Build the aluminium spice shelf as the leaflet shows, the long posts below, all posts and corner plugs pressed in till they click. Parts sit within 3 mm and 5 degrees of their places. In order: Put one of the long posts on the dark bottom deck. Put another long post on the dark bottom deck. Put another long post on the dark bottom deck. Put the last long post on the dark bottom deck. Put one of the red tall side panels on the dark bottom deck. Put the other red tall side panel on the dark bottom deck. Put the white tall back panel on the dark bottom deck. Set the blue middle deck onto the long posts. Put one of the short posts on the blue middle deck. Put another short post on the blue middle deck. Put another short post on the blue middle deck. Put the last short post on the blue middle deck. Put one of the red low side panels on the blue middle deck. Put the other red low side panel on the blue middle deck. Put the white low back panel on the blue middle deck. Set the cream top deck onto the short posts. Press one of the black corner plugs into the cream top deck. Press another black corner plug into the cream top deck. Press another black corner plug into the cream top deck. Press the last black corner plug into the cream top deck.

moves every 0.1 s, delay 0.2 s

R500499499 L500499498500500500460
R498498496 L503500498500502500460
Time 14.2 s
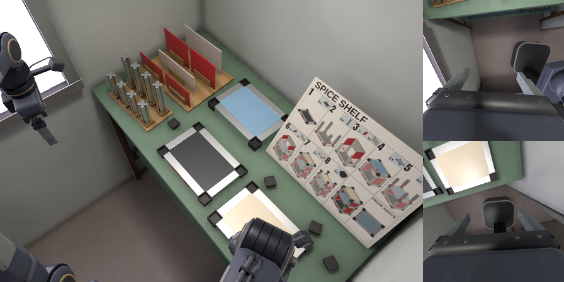C558 R520682279500600500548500412110e485599214 L400665364500600500548500412110e403593287

R495496491 L507503497500505500460
R491492483 L514506494500509500460
R486488475 L521509492501514500460
R482485468 L526512491501517500469
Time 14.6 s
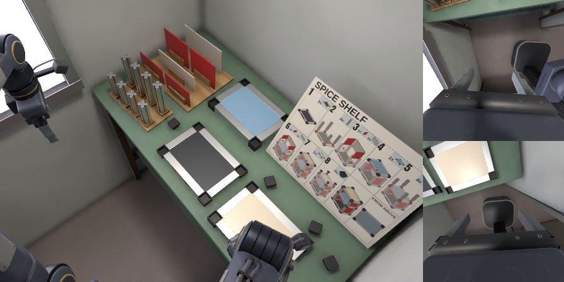C558 R518680275500600500548500412110e484597210 L404667363500600500539500408069e403593286

R481484464 L528513491500519500500
R481483462 L530514491500519500500
R483482461 L530514491500519500500
R485482459 L530514490500519499500
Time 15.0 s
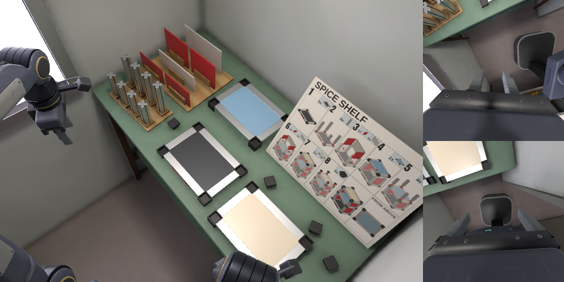C558 R510673260500600500548500412110e480592194 L417673359500600500513500401042e402592285

R488483459 L529513490500519499500
R490483458 L530513491500519500500
R493483458 L529513491500519500500
R496482457 L530513490500519500500
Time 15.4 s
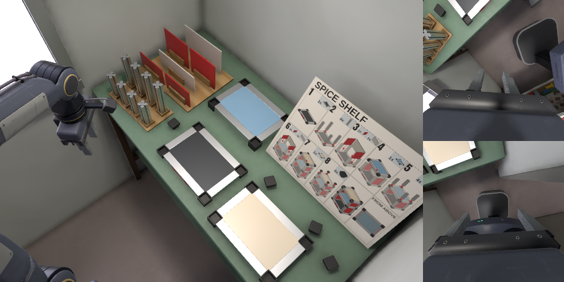C558 R505667245500600500548500412110e478591174 L428678356500600500488500401042e402593287

R499482458 L529513491501519500500
R501482457 L530514491500519499500
R503483457 L530514491500519499500
R505484459 L529514491500519500500
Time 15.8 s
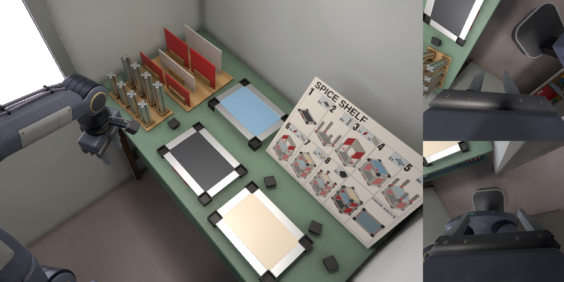C558 R504659228500600500548500412110e479595154 L440684352500600500460500408042e402594292

R505485463 L528513492501518500500
R505487470 L523510493500515499500
R503491480 L515507495500511499500
R501495488e503506491 L508504497500506500500
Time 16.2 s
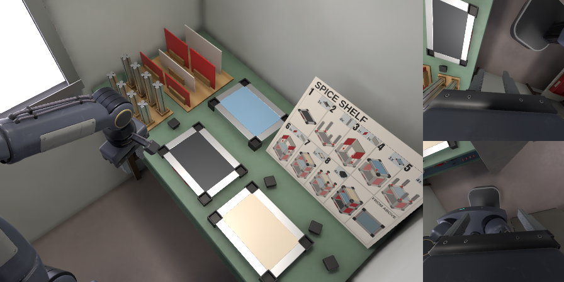C558 R506653212500600500548500412110e479602139 L452690349500600500438500422042e404596298

L503501498
hold
hold
hold
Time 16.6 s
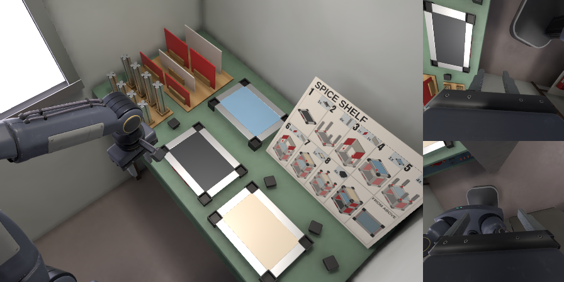C558 R507652209500600500548500412110e480603137 L455691348500600500434500425042e405596300

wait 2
R499499499
L498499499
hold
L499499500
hold
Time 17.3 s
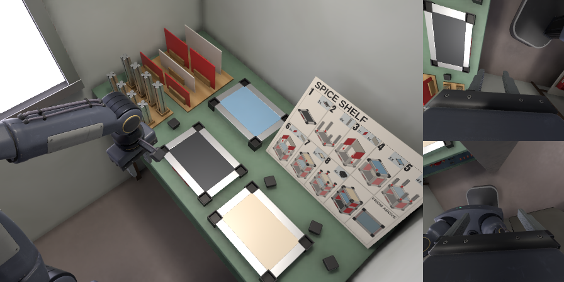C558 R506652209500600500548500412110e480603137 L454691348500600500434500425042e405596299

B500501500
B502506499
B506515498
B510526496
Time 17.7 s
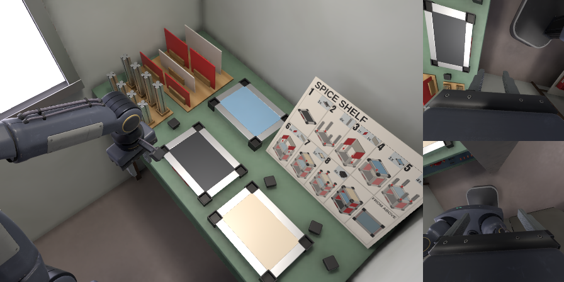C558 R506652210500600500548500412110e479603138 L454691349500600500434500425042e405596300

B513535495
L499501502 B515544494
B518551493
R499499501 B521557491
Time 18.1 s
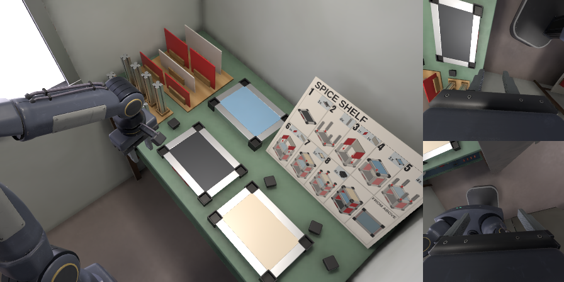C558 R504652224500600500547500411110e476603152 L454691363500600500433500426042e404596315

B523561491
B524565491
B524564491
B524565490
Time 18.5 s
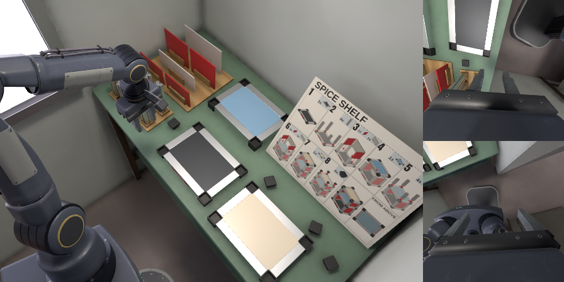C558 R500652249500600500544500410110e471603177 L454691390500600500431500428042e402596343

B522561491
B520555492
B518550493
B516543494
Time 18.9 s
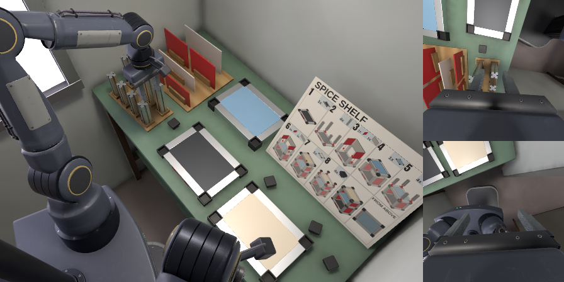C558 R497652274500600500542500409110e466603203 L454691416500600500429500429042e402596371

B512535495
B509525496
B505514498
hold
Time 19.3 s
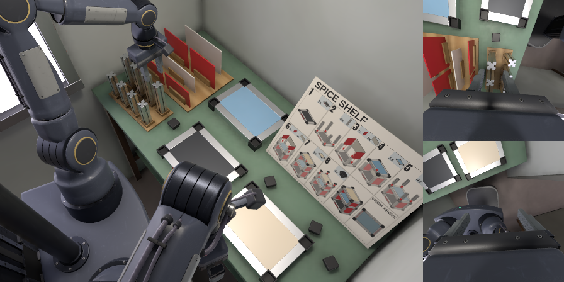C558 R496652289500600500540500409110e463603219 L455691432500600500428500431042e402596387

hold
hold
hold
hold
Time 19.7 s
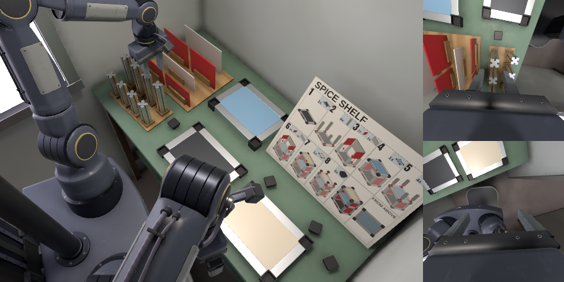C558 R496652290500600500540500408110e463603220 L455691433500600500428500431042e402596388

hold
hold
L500504498
L501510496
L501514495
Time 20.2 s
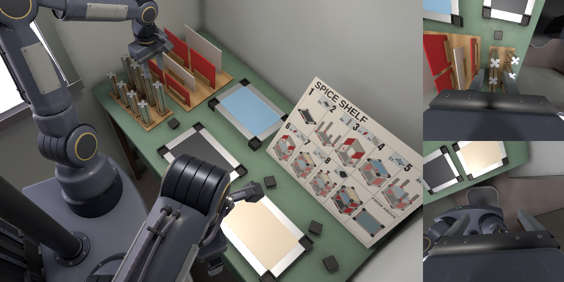C558 R496652290500600500540500408110e463603220 L455692433500600500428500431042e402596388

L501515495
L501512496
L501507497
hold
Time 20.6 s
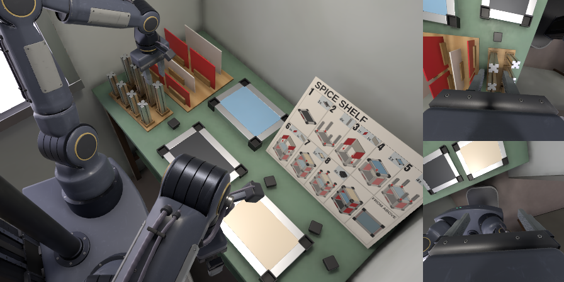C558 R496652290500600500540500408110e463603220 L456698431500600500428500431042e403597391

hold
hold
L499500500
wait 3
L500506499
L500513499500499500500
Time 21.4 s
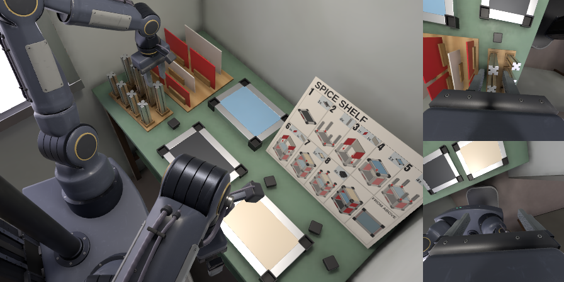C558 R496652290500600500540500408110e463603220 L456699431500600500428500431042e404597391

L500522500
L499526500
L499523499
L499516499
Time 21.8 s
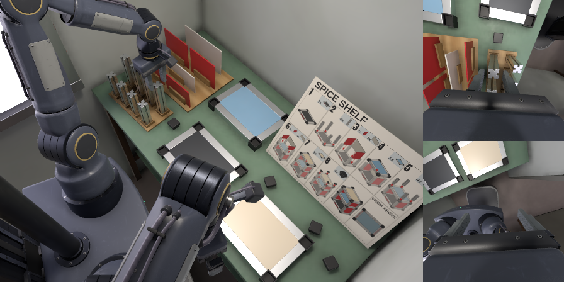C558 R496652290500600500540500408110e463603220 L456706431500600500429500430042e406599396

L500508499
hold
hold
hold
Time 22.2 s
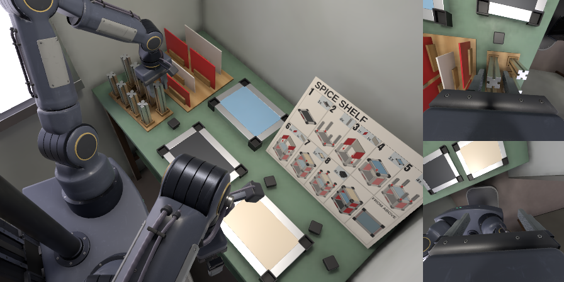C558 R496652290500600500540500408110e463603220 L456712431500600500429500430042e408601399

L499499500500500500460
L499499500500500500460
L499499500500500500460
L499499499500500500461
hold
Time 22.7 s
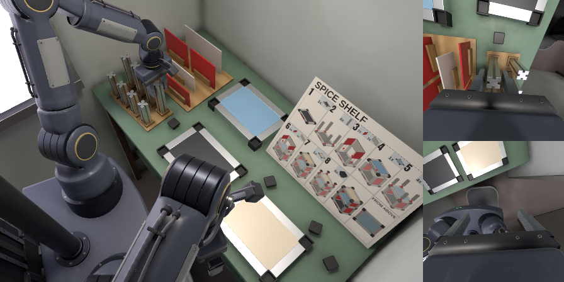C558 R496652290500600500540500408110e463603220 L456712431500600500429500430025e408601399

hold
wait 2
L500496500
L500490500
L503483496
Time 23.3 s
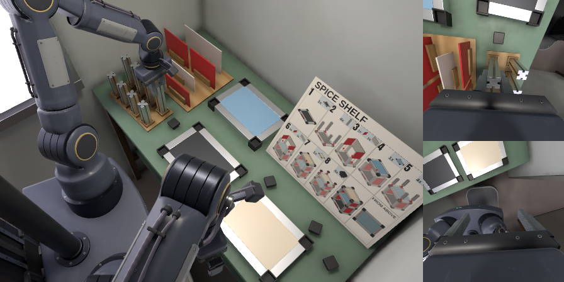C558 R496652290500600500540500408110e463603220 L456711431500600500429500430025e407601398

L508478491
L518479483500501500500
L529486474
L537492467500501500500
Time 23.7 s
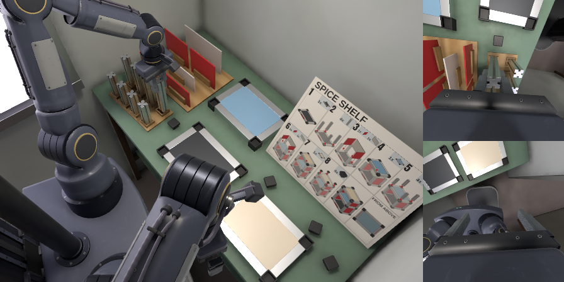C558 R496652290500600500540500408110e463603220 L462703426500600500428500431025e406599395

L541496464500501499500
L542499462500502499500
L541500462
L541500463500501500500
